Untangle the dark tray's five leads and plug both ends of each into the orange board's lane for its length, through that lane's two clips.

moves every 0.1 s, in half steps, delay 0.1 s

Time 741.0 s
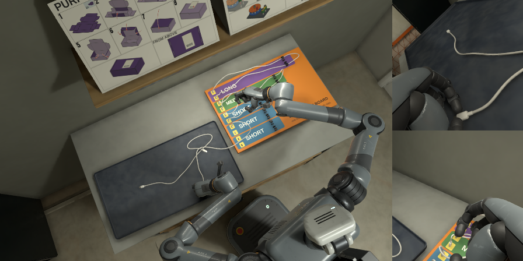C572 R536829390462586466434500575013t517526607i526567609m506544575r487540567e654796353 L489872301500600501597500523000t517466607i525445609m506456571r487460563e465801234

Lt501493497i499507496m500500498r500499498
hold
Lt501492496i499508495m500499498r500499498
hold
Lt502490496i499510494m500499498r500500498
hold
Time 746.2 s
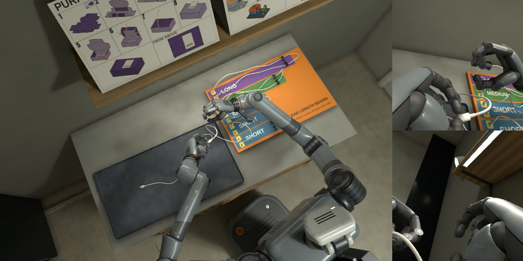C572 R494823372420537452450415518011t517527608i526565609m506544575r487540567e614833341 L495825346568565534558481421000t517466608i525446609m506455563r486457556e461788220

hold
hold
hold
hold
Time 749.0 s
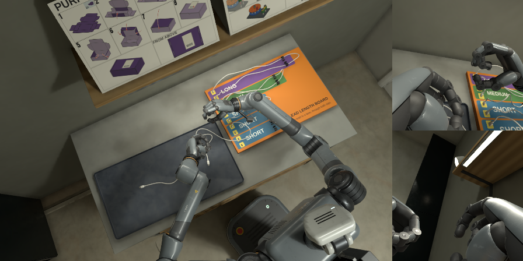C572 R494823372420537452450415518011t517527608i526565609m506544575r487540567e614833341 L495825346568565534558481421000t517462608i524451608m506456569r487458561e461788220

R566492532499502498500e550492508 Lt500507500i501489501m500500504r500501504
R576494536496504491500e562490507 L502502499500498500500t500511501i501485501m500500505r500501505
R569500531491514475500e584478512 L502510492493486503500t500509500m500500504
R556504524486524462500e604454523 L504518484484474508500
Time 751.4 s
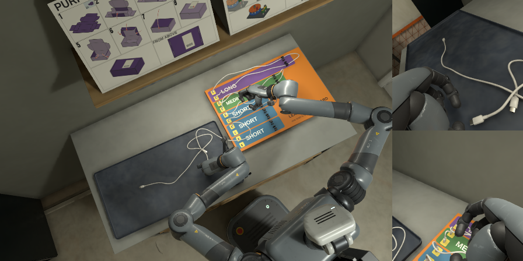C572 R540829392462586466434500575013t517526608i526567609m506544575r487540567e658780353 L496863327497599512592498540009t517472607i526436609m506456575r487460566e473795258

hold
hold
R500500498
L500498500
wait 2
R498500500
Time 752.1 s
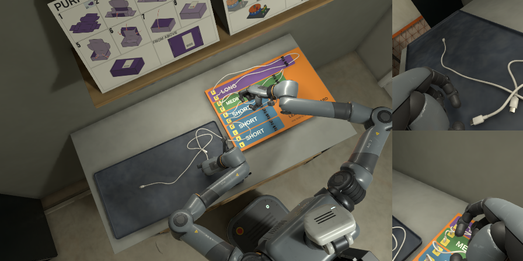C572 R541829392462586466434500575013t517526608i526567609m506544575r487540567e658780353 L496863327497599512592498540009t517472607i526436609m506456575r487460566e473795258

hold
L499508506502502500500
L495526513506504501500
L492536515508504502500
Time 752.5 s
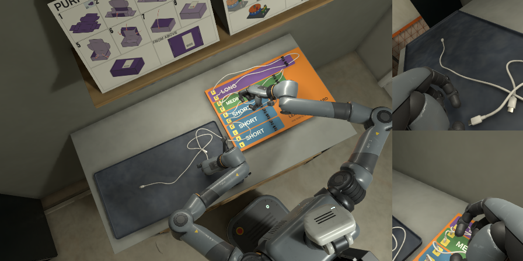C572 R540829392462586466434500575013t517526608i526567609m506544575r487540567e658780353 L496864328497599513592497539009t517472607i525436609m506456575r487460566e473795258

L495532511
L498526508
L499524504502500499500
L500516502
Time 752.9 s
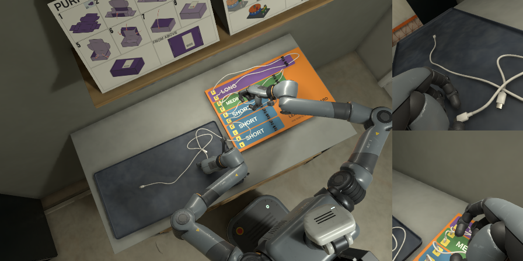C572 R540829392462586466434500575013t517526608i526567609m506544575r487540567e658780353 L495871330497599516592497538009t517472607i526436609m506456575r487460566e474798259

L500506500
hold
hold
Lt500496500i500505500
hold
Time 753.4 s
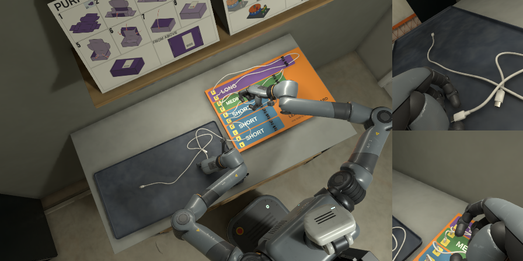C572 R540829392462586466434500575013t517526608i526567609m506544575r487540567e658780353 L495872330497599517592496538009t517472607i525436609m506456575r487460566e474799259

hold
Lt500498500i500504500
Li500504500
Lt500498500i500504500
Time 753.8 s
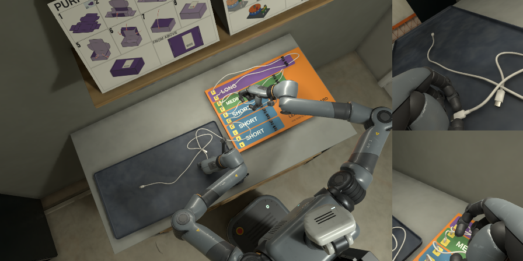C572 R540829392462586466434500575013t517526608i526567609m506544575r487540567e658780353 L495872330497599517592496538002t518468607i525442608m506456575r487460566e474799259

Lt500500501i500500501
Lt500497499i500503499m500500499r500500499
Lt501493497i500506496m500500497r500500497
L500500500t501490495i499510494
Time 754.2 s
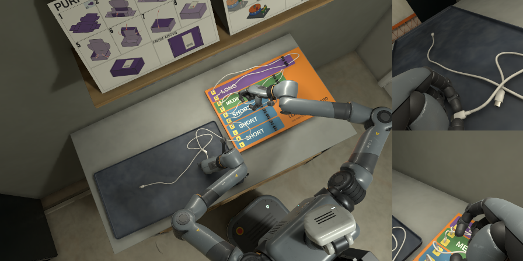C572 R540829392462586466434500575013t517526608i526567609m506544575r487540567e658780353 L495872330497599517592496538000t517467607i525444609m506456575r487460566e474799259

Lm500500497r500500497
Lt502489495i499509495m500500497r500500497
Lm500500497
Li499509496m500500497r500500497
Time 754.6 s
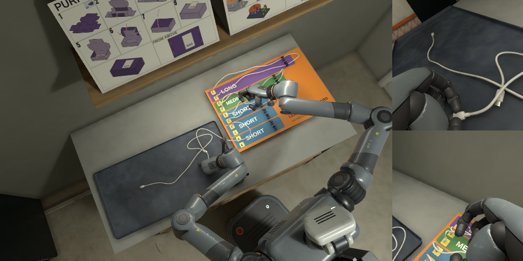C572 R540829392462586466434500575013t517526608i526567609m506544575r487540567e658780353 L495872330497599517592496538000t516465606i525446607m506456571r487460562e474799259

Lm500500497r500500497
R500500500
Lm500500497r500499498
L500492500
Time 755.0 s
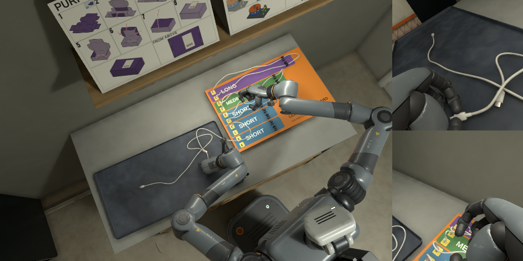C572 R540829392462586466434500575013t517526608i526567609m506544575r487540567e658780353 L495872330497599517592496538000t516465607i525447607m506456567r487460559e474799259

L500468500m500500497r500499498
L496448501
L492442500500502500500
R488498491503496505500 L488448499503512495500t504489494m500499499r500499499
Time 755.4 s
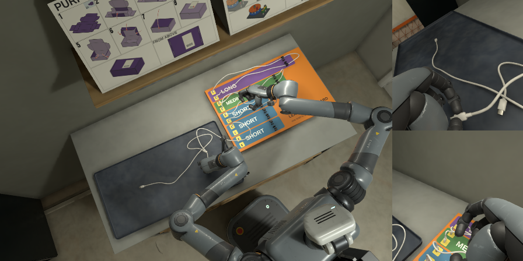C572 R540829392462586466434500575013t517526608i526567609m506544575r487540567e658780353 L495864331497598517593496538000t516465607i524447608m506456564r487458557e473797258

R463498475508488510500 L484458500510528484500e465464449
R438498459515478514500 L478466499516540475500e458460424
R418496446520472519500 L471466499519546472500
R410496439521470524500 L469468499517548471500
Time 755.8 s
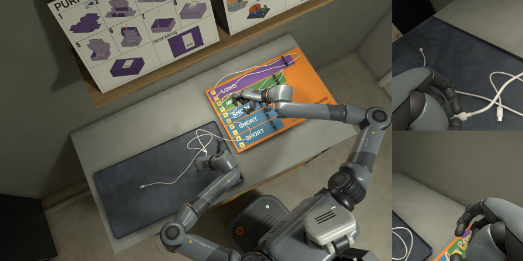C572 R531829386459586469426489566013t517526608i526567609m506544575r487540567e655784355 L491855331515596524597481515000t516465607i524447608m506455563r486457556e466790248

R410496439521468524500 L467470500517548471500
R413496440523468524500 L467472502518548469500
R411496440523470524500 L464472504520548470500
R410498439521470524500 L460472505520546470500
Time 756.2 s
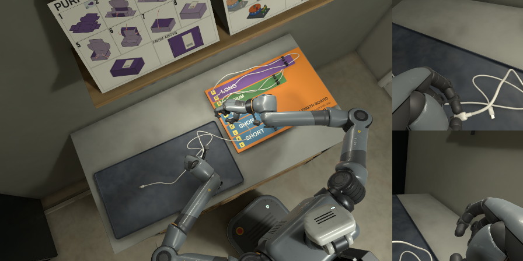C572 R510828373452583472416466543013t517526608i526567609m506544575r487540567e644796358 L485848331544586525589461476000t516465607i524447608m506455563r486457556e461784228

R411498442521468524500 L455476506520546470500
R411498442521468524500 L455478510520548470500
R411498442521468524500 L453480509519548472500
R412498444521468524500 L455480510519546472500
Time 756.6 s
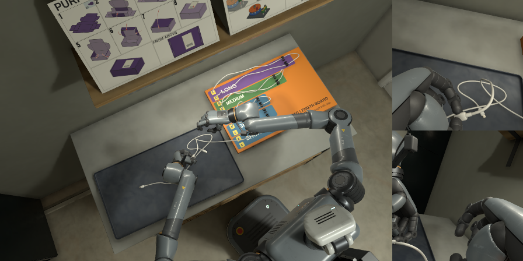C572 R490827360444579473417446515013t517526608i526567609m506544575r487540567e628802360 L477842332569570515564450442000t516465607i524447608m506455563r486457556e461781220

R414498447521470524500 L456480510517546471500
R423498451520474521500 L465484508516542475500
R440498459515478516500 L476488507512532482500
R465498475510486511500 L487490503509520490500
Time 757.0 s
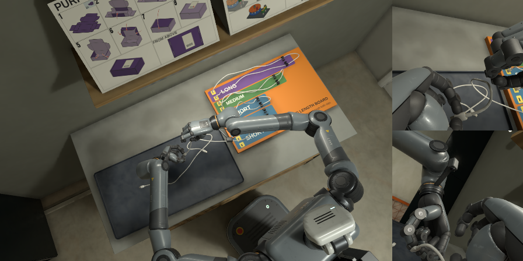C572 R473827350438574472425434492013t517526608i526567609m506544575r487540567e609805359 L469838334583555500534448422000t516465607i524447608m506455563r486457556e461787227

R488496491 L496494501
R500498498
hold
hold
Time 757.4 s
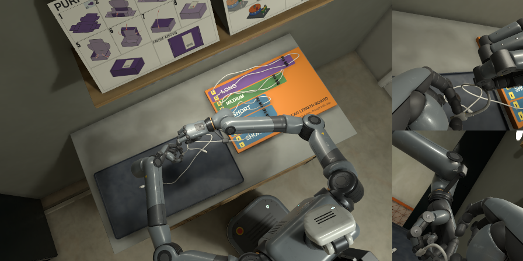C572 R468827346437572471429431484013t517526608i526567609m506544575r487540567e603809356 L467837334586552495525450417000t516465607i524447608m506455563r486457556e462789232

Lt505488493
hold
hold
Lt504490494i499505497
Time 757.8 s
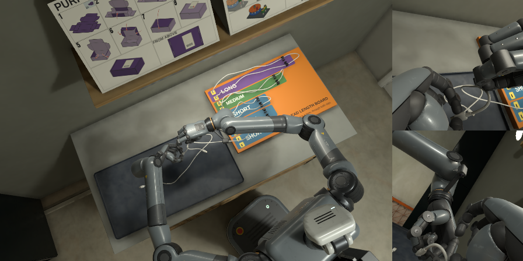C572 R468827346437572471429432484013t517526608i526567609m506544575r487540567e603809356 L467837334585552495525450417000t516465607i525447608m506455563r486457556e462789231

Lt504493496i500502499
Lt504495497i500501500
Lt503494497
hold
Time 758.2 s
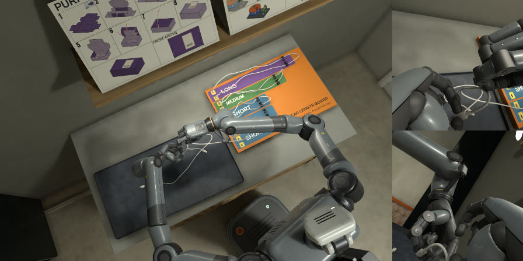C572 R468827346437572471429432484013t517526608i526567609m506544575r487540567e603809356 L467837334585552495525450417000t518466607i525446608m506455563r486457556e462789231

hold
hold
hold
hold
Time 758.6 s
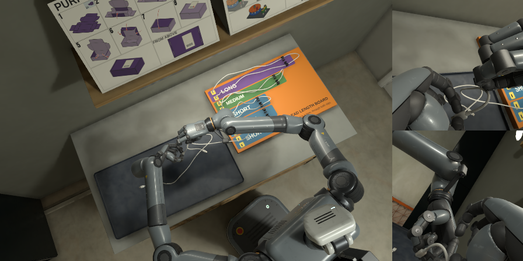C572 R468827346437572471429432484013t517526608i526567609m506544575r487540567e603809356 L467837334585552495525450417000t518466608i525445609m506455563r486457556e462789231

hold
hold
hold
hold
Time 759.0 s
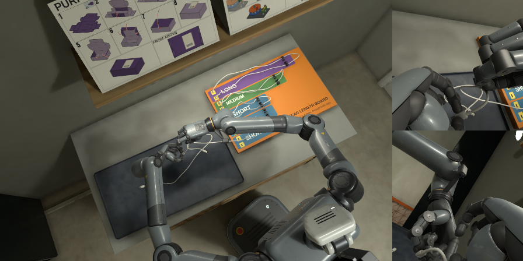C572 R468827346437572471429432484013t517526608i526567609m506544575r487540567e603809356 L467837334585552495525450417000t518465608i525445609m506455563r486457556e462789231

hold
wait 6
R474500496498500500500 L477500494
R446502493497500497500 L449500490
R428502491495502495500 L431500486
